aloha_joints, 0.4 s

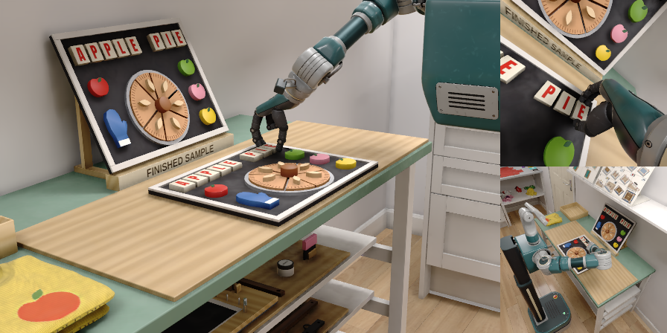R joints 104 35 -127 111 -135 57 -82, 561 -83 37, 3 -1 -100, 100 -2 3, 36, tips 15 21 124, 23 72 125, 6 72 126, -9 40 58, -21 41 53. Torso joints 633. Base. Camera -313 1205 480, 56 -77 -30, -81 -58 -2
[1.820, 0.614, -2.212, 1.943, -2.357, 0.997, -1.425, 0.38, 0.015, 0.021, 0.124, 0.023, 0.072, 0.125, 0.006, 0.072, 0.126, -0.009, 0.040, 0.058, -0.021, 0.041, 0.053, 0.633, 0.000, 0.000, 0.000]

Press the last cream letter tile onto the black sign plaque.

[1.821, 0.616, -2.211, 1.943, -2.358, 0.996, -1.427, 0.40, 0.015, 0.019, 0.124, 0.023, 0.073, 0.125, 0.006, 0.073, 0.126, -0.009, 0.040, 0.059, -0.021, 0.041, 0.054, 0.633, 0.000, 0.000, 0.000]
